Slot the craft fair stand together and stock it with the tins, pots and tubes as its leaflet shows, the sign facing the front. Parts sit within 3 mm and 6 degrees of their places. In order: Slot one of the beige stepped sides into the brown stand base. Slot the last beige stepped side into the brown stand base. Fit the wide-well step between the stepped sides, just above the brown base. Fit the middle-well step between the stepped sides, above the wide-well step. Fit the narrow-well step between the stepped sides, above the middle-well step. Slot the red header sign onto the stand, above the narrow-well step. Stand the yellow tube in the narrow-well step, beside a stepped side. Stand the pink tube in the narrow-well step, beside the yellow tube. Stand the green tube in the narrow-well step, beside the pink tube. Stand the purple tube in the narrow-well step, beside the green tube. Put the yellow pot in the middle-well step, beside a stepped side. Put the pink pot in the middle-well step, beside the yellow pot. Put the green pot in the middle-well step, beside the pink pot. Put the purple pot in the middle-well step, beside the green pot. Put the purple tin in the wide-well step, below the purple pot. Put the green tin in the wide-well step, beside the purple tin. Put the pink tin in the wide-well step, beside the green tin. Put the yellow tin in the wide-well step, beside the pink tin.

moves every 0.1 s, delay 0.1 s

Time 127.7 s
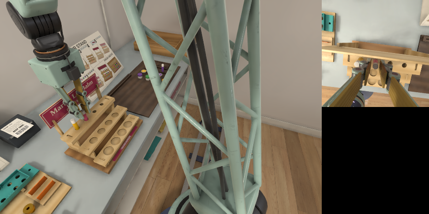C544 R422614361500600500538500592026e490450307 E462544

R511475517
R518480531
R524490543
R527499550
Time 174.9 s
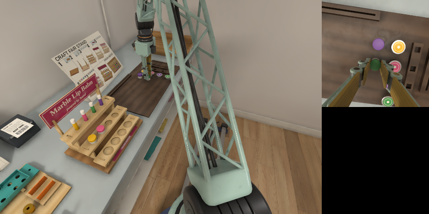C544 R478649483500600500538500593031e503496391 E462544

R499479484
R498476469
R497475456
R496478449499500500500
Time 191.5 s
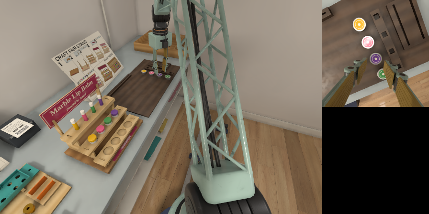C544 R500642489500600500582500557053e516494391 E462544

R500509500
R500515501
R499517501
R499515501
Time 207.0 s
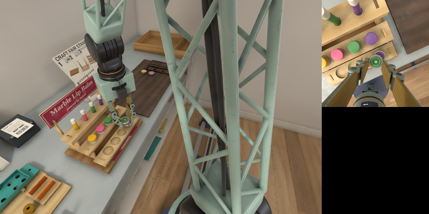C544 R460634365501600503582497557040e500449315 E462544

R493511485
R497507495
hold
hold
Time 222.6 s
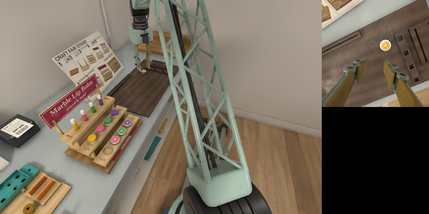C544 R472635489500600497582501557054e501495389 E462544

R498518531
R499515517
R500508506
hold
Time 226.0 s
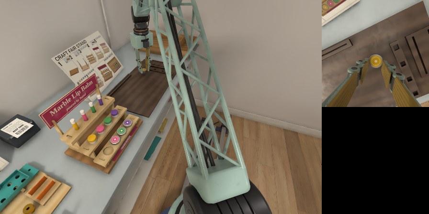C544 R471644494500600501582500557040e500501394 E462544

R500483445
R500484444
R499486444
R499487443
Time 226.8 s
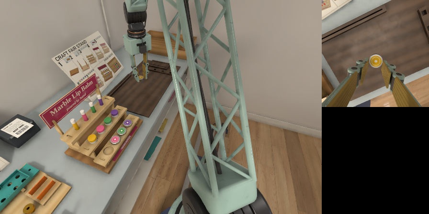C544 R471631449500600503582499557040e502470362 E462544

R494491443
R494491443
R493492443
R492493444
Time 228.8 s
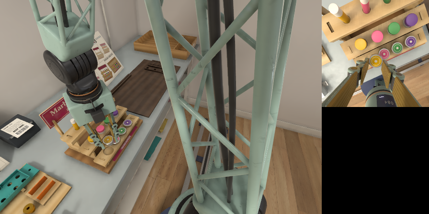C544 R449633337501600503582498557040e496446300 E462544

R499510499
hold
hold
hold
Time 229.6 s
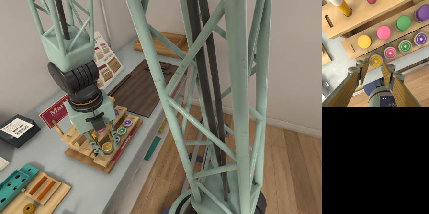C544 R448638335500600500582500557040e492448303 E462544

R499508500
R499506500
R500506500
R500507500
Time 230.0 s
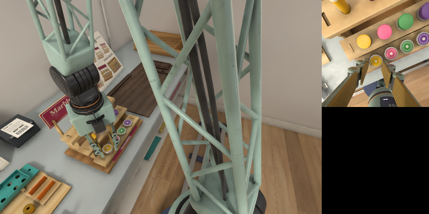C544 R448641335500600500582500557040e489449305 E462544

R500505500
hold
hold
hold
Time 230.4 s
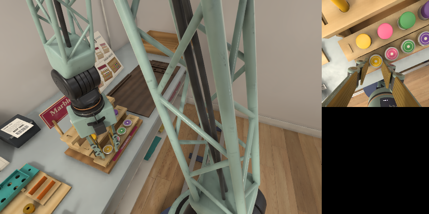C544 R448642335500600500582500557040e487450306 E462544

R500501500500500500510
R500501500500500500508
hold
hold
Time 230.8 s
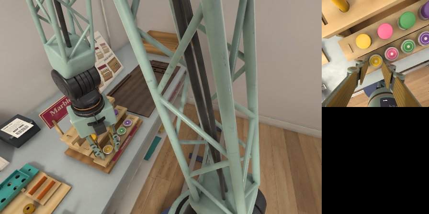C544 R448642335500600500582500557047e487450306 E462544

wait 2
R500497500
R500492500
R501483503500498500500
R502474509500495500500
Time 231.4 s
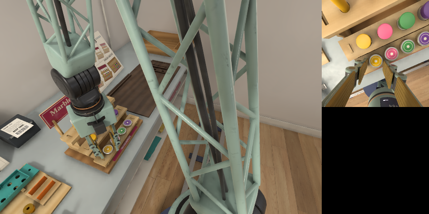C544 R448641335500600500582500557048e488450305 E462544

R504466517500490500526
R507462524500486500500
R508461529500483499540
R509461531500482499540
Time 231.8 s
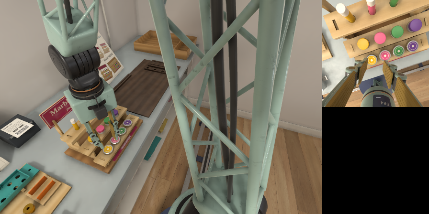C544 R449628341499600500574501567049e501445300 E462544

R509463531501482499540
R509464530501482499540
R508468528501484498540
R507473526501485498540
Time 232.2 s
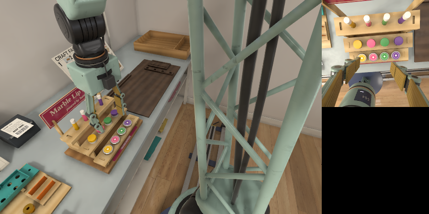C544 R453612353498600499554502584101e512442295 E462544

R506481521501488498540
R504490514501492499540
R502498508501496499531
hold
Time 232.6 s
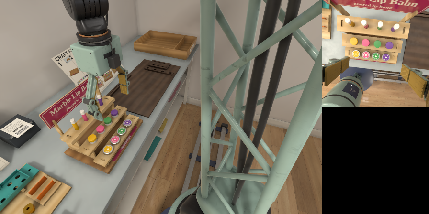C544 R455604362499600499539501592159e515442295 E462544

hold
hold
hold
R498499500500502500500
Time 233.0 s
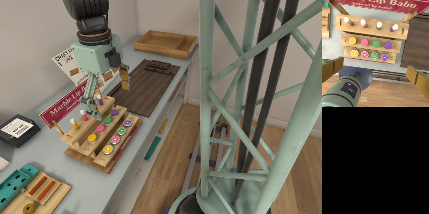C544 R455604362500600500538500592175e514442295 E462544

R495497501500505500500
R491494502500510500500
R487491503500514500500
R484489503500517500500
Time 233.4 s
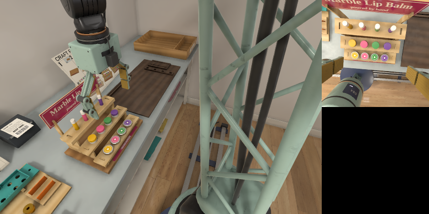C544 R454602363500600500545500589175e514442295 E462544

R482489503500518500491
R482489503500519500500
R482489504500519500460
R482488504500519501466
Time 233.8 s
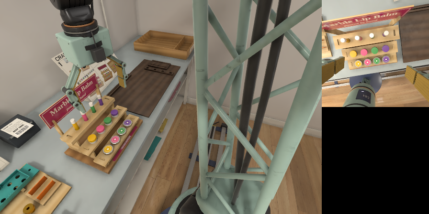C544 R447598364500600500567499575167e512442295 E462544

R482488504499519501460
R482489503499519501460
R482490504500518500460
R482489504500518501460
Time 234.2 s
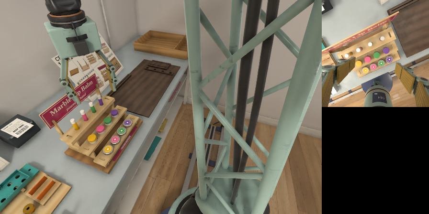C544 R439593366500600500585500553114e509443297 E462544

R482489504500519501460
R482489504500519501460
R482490503500519500460
R482490503500519500472
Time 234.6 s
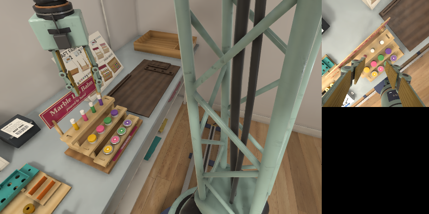C544 R432588367500600500596500528056e506444298 E462544

R481490504500519501500
R482490504500519501500
R482490504500519501500
R482492503500519501500
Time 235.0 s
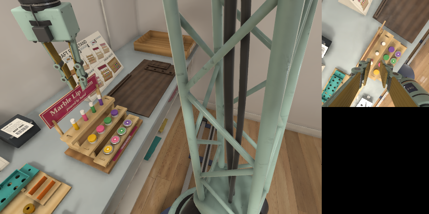C544 R424584369501600500600499500028e503445300 E462544

R482492503500519501500
R483494504500518501500
R485496503500516500500
R490500502500511500500
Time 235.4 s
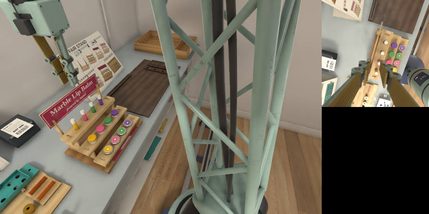C544 R417580370500600500596500473028e499446301 E462544

R493502501500506501500
R497503501500503501500
hold
R500500500
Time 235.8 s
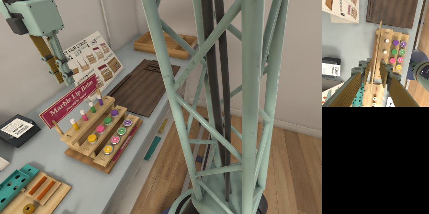C544 R414581371501600500592500462028e496447303 E462544

hold
R500500500
R500505500
R500511500
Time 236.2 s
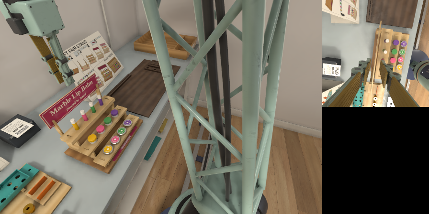C544 R414581371500600500592500462028e497447303 E462544

R501520499
R501526499
R500528499
R500526500
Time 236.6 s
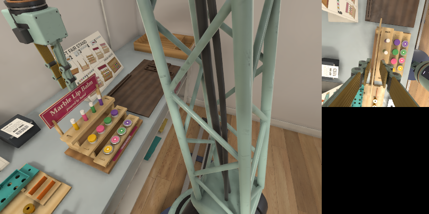C544 R414588371500600500592500462028e494448305 E462544

R500519500
R500512500
hold
R500501500
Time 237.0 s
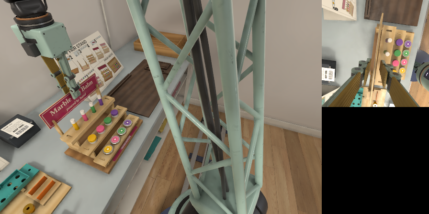C544 R414597370500600500592500462028e491449307 E462544

hold
R500500500500500500472
hold
hold
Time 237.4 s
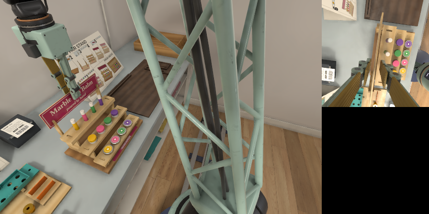C544 R414597370500600500592500462028e491449307 E462544

hold
hold
hold
hold
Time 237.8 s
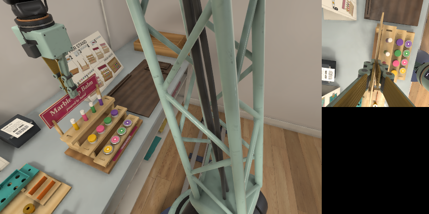C544 R414597370500600500592500462003e491449307 E462544

hold
R500498500
R500497501
R501496502
R501497502
hold
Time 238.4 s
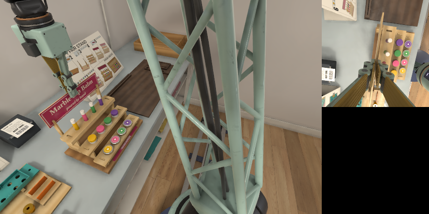C544 R414596371500600500592500462002e491449307 E462544

R500500501
R500502501
R500503500
R500503500
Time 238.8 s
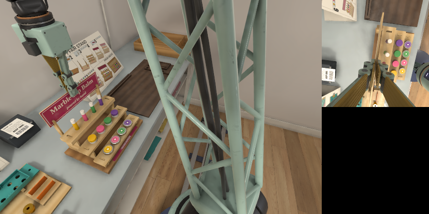C544 R414596371500600500592500462002e491449307 E462544

R500502500
R500501500
hold
hold
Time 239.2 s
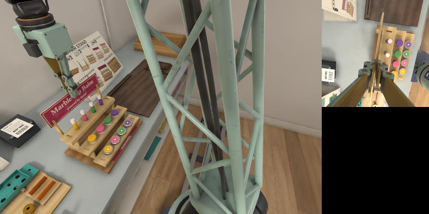C544 R414597371500600500592500462002e491449308 E462544

R500500500500500500516
hold
hold
hold
hold
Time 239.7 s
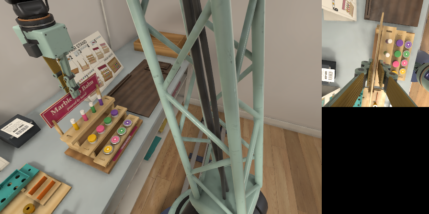C544 R414597371500600500592500462022e491449308 E462544

hold
R500497500
R500491500
R501483499500498500500
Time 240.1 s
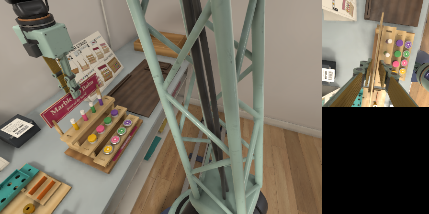C544 R414597371500600500592500462022e491449307 E462544

R504475499500496500500
R508476498500491500500
R513485497500486500500
R516496497499482500500
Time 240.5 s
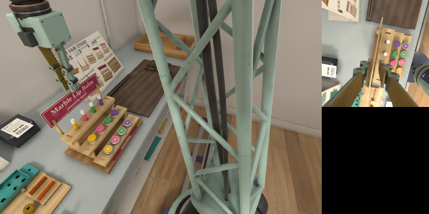C544 R416588371500600501595500468022e496447304 E462544

R518500496499481500500
R518502497500481499517
R518502496500481499500
R518504496500481499540
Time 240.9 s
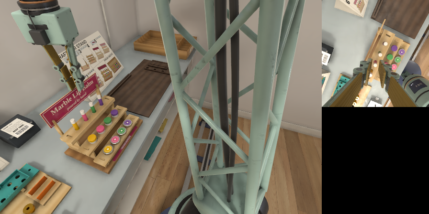C544 R422587369499600500600501494023e501445301 E462544

R518505496500482499538
R517505496500482499540
R517505497500481499540
R518506497500481499540
